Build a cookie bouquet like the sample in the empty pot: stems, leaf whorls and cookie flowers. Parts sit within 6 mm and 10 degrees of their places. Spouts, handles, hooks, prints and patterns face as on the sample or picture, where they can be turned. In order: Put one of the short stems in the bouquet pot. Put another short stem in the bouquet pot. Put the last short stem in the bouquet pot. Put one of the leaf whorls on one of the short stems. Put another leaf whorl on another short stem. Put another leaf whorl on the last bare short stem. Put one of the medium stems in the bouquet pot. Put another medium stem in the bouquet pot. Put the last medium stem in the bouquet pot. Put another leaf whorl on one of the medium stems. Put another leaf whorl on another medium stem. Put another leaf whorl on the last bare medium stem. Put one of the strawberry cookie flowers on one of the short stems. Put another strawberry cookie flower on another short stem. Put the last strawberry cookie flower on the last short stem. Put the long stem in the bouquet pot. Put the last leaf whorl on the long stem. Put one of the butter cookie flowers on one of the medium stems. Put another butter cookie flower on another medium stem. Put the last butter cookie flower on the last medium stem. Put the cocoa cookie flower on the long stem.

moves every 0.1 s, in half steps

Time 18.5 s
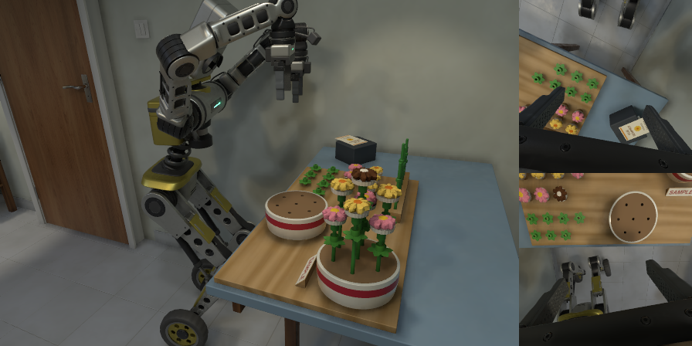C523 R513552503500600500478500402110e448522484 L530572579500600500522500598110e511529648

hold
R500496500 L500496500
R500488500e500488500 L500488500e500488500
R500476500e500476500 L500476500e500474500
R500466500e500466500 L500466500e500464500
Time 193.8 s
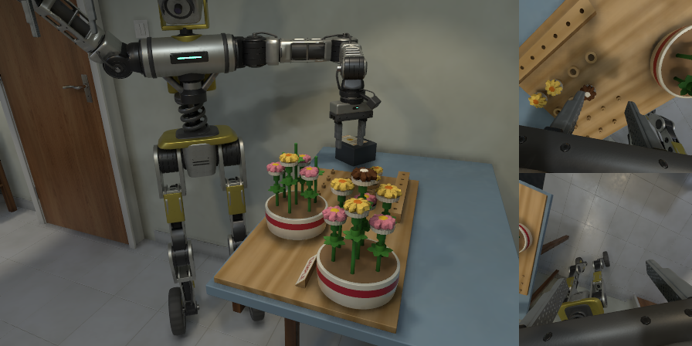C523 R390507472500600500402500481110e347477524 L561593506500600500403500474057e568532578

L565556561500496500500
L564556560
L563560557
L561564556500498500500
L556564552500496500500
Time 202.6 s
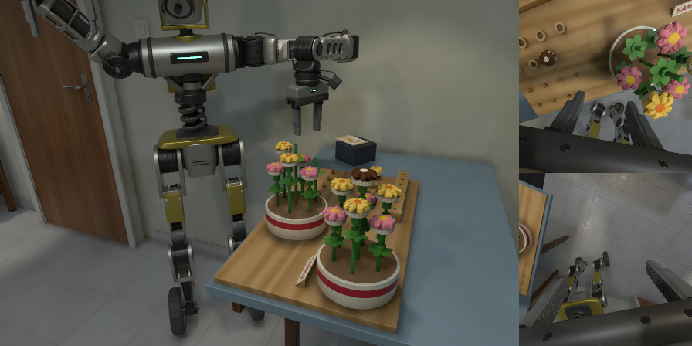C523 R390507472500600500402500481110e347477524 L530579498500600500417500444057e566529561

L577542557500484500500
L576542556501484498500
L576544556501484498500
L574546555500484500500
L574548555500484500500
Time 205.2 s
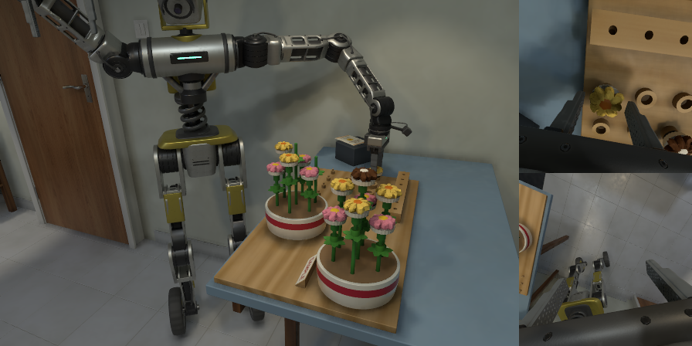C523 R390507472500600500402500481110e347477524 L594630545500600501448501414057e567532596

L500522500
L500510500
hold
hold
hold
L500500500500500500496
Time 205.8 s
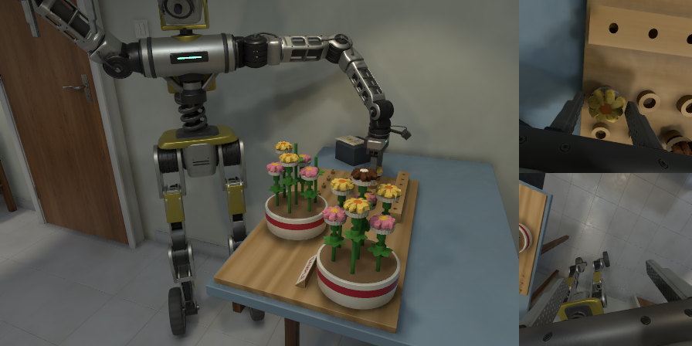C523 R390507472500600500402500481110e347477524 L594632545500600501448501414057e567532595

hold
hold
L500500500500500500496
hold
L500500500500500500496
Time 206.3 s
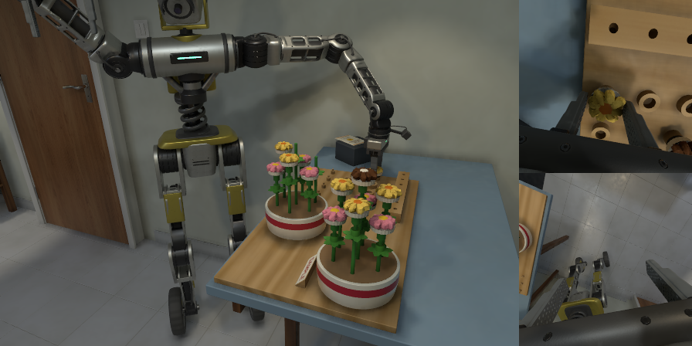C523 R390507472500600500402500481110e347477524 L594632545500600501448500414045e567532595

hold
L500500500500500500496
hold
L500500500500500500496
L500494500
L500480500
L498462496
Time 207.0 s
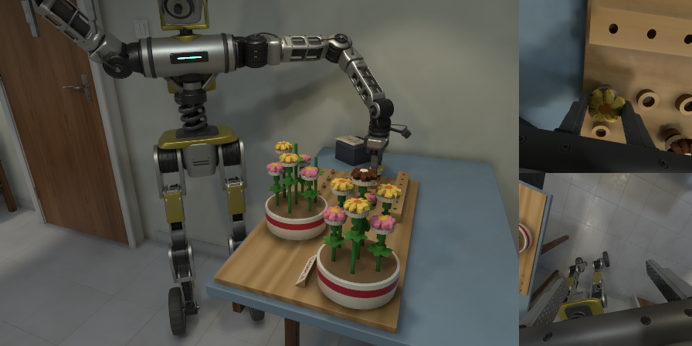C523 R390507472500600500402500481110e347477524 L594630545500600501448501414044e567532596

L491444489
L476436474
L458438455
L445442442
L441446436
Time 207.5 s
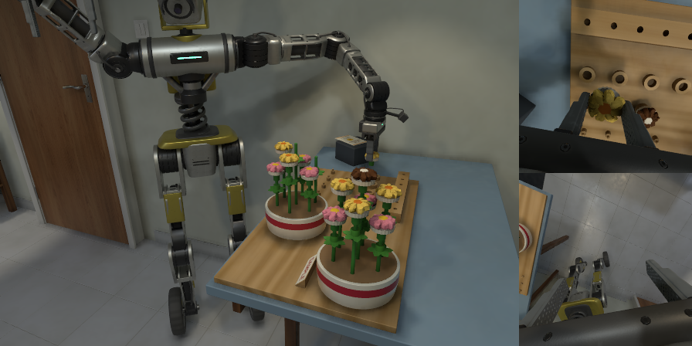C523 R390507472500600500402500481110e347477524 L585613536500600500448501414044e566530599

L440448435
L440448435
L440448435
L439448433
L439450433
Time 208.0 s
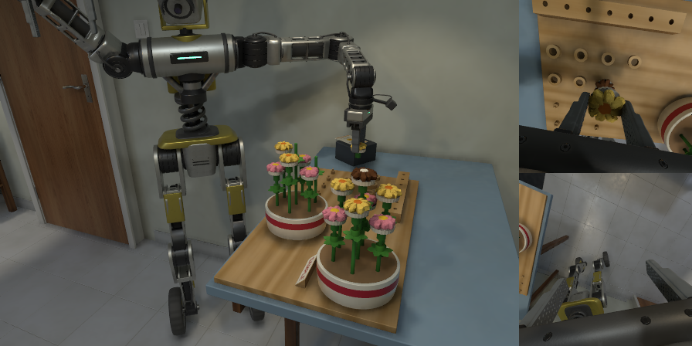C523 R390507472500600500402500481110e347477524 L568599518500600501448501414044e568531588

L438450434
Re500500500 L440452435e500492435
L438452434e496486430
L439450433
L438452434
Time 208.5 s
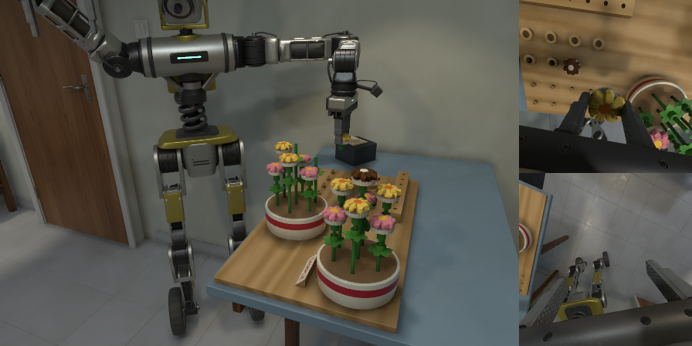C523 R390507472500600500402500481110e347477524 L551585499500600501448501414044e567530569

L438454434
L439454433
L439456433
L441462436
L453472449
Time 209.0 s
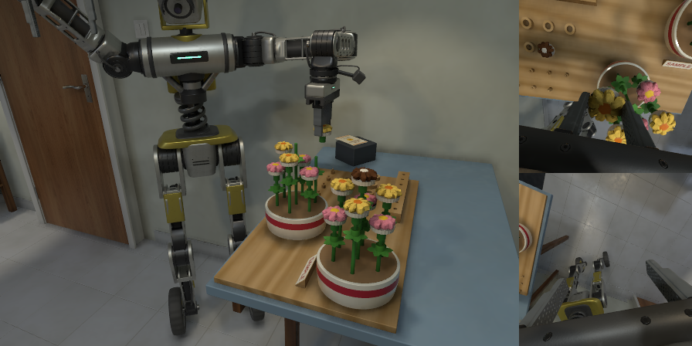C523 R390507472500600500402500481110e347477524 L534573481500600501448501414044e560526547

L467486466e479486464
L482496481
hold
hold
hold
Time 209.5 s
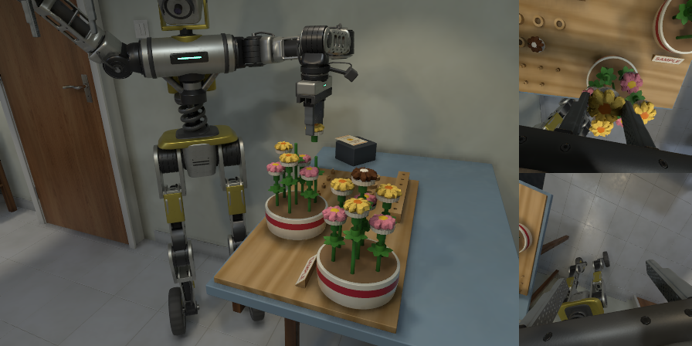C523 R390507472500600500402500481110e347477524 L529571476500600501448501414044e557524542

hold
L504510498
L506522494501500498500
L506534494
L504540498501500498500
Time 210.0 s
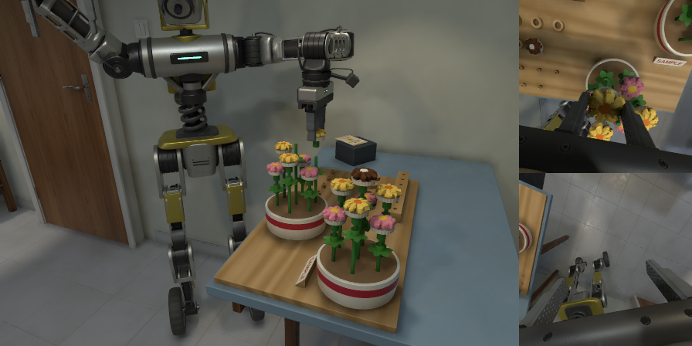C523 R390507472500600500402500481110e347477524 L530575475501600501448501414044e557526541

L502534501
L500520500
L500516500
L500516500
L500516500
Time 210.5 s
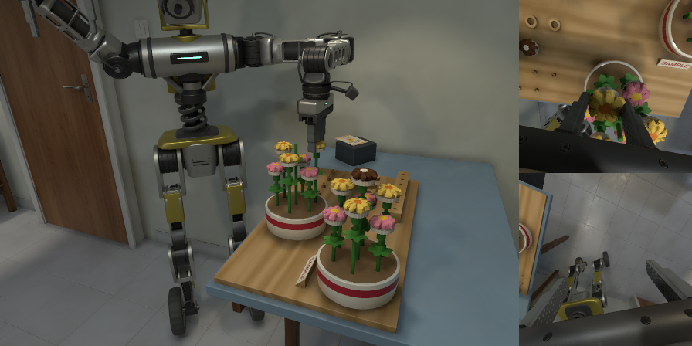C523 R390507472500600500402500481110e347477524 L531582475501600501448502414044e557528541

L500520500
L500522500
L500520500
L500514500
hold
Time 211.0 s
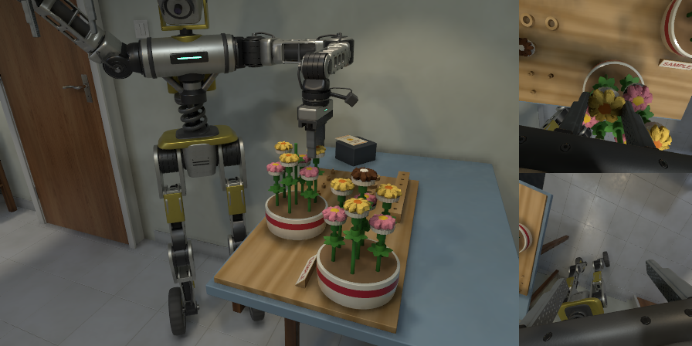C523 R389507472500600500402500481110e347477524 L531585475501600501448502414044e557529541

hold
L502504501502500501513
L502502501
hold
L500496500
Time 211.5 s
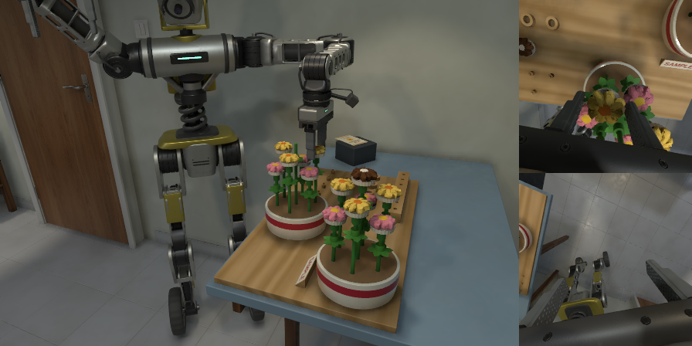C523 R390507472500600500402500481110e347477524 L531585475501600502448502414057e557530541

L500484500
L500468500
L502446501
L506434509
L522452532
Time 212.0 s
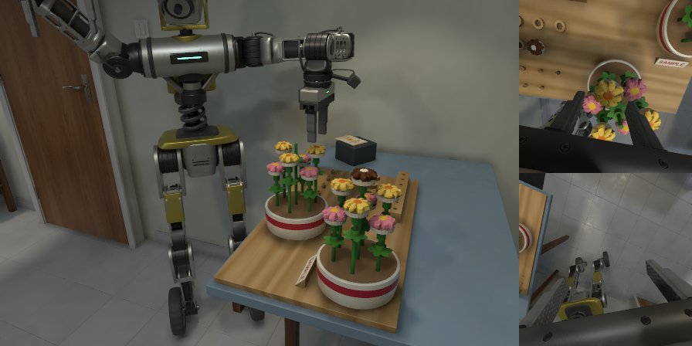C523 R389507472500600500402500481110e347477524 L532573476501600502448502414057e557526542

L539484557
L550514572499500502500
L554536577
L552550576
L552554573500500500500
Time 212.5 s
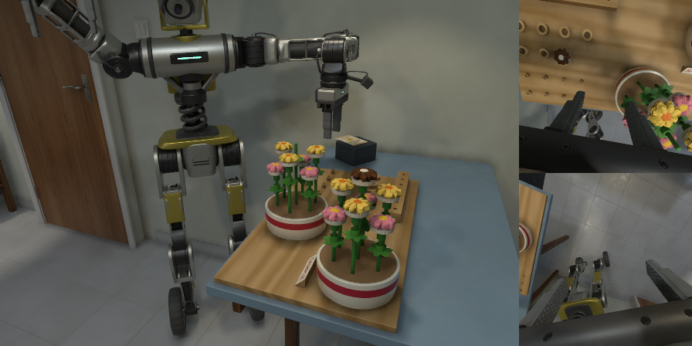C523 R390507472500600500402500481110e347477524 L546581496500600501448501414057e566529563

L548560571
L548566568
L546572565499500502500
L541576561
L537580556
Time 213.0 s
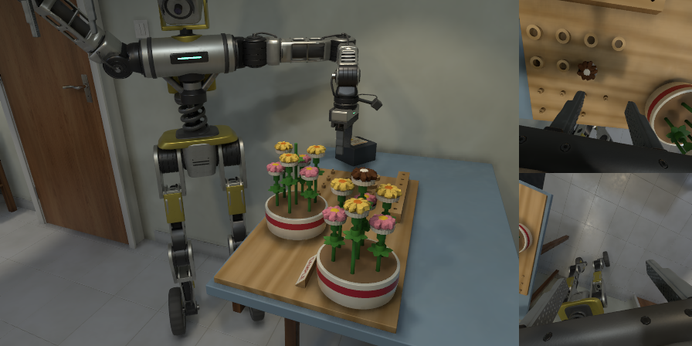C523 R390507472500600500402500481110e347477524 L558600515500600500449500414057e568532584

L535584548
L528588538
L518586527
L510564514
L504540505
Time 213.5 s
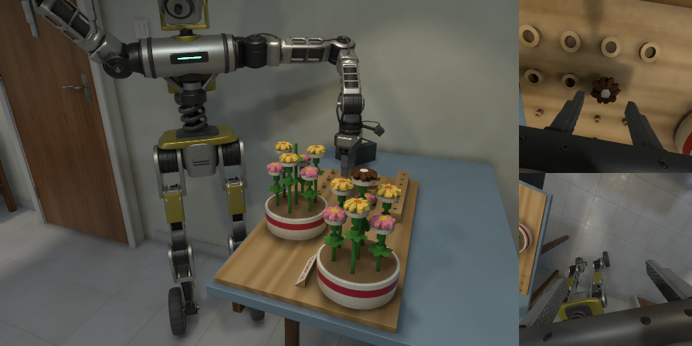C523 R390507472500600500402500481110e347477524 L564621523499600500448500414057e568534587

L502518501
L500506500
L500500500
hold
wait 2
L498508499
